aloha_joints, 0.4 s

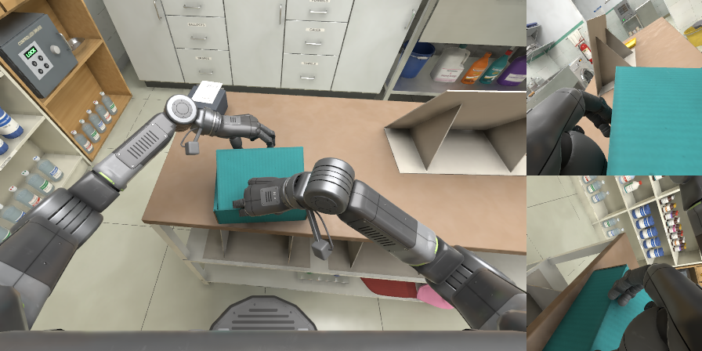R joints 27 27 -51 126 42 -74 -37, 336 4 934, 43 4 -90, -10 99 -1, 62, tips 15 8 124, 24 84 126, 6 84 125, -9 41 66, -21 39 60. L joints 47 25 -49 77 100 -59 -57, 492 9 945, -2 -43 -90, -16 89 -42, 41, tips 16 -18 125, 23 -74 125, 6 -74 125, -10 -40 66, -21 -39 60. Torso joints 372. Base. Head 0 55. Camera 62 0 1454, 57 0 -82, 0 -100 0
[0.817, 0.442, -0.858, 1.349, 1.749, -1.030, -0.989, 0.43, 0.016, -0.018, 0.125, 0.023, -0.074, 0.125, 0.006, -0.074, 0.125, -0.010, -0.040, 0.066, -0.021, -0.039, 0.060, 0.476, 0.464, -0.884, 2.203, 0.728, -1.284, -0.651, 0.64, 0.015, 0.008, 0.124, 0.024, 0.084, 0.126, 0.006, 0.084, 0.125, -0.009, 0.041, 0.066, -0.021, 0.039, 0.060, 0.372, 0.000, 0.000, 0.000, 0.000, 0.960]

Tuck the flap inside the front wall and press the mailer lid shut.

[0.794, 0.425, -0.853, 1.306, 1.789, -1.070, -1.019, 0.38, 0.021, -0.022, 0.125, 0.023, -0.074, 0.125, 0.006, -0.074, 0.125, -0.010, -0.040, 0.066, -0.021, -0.039, 0.060, 0.462, 0.473, -0.881, 2.176, 0.747, -1.249, -0.676, 0.49, 0.021, 0.014, 0.125, 0.024, 0.084, 0.126, 0.006, 0.085, 0.125, -0.009, 0.040, 0.066, -0.021, 0.039, 0.060, 0.372, 0.000, 0.000, 0.000, -0.001, 0.960]
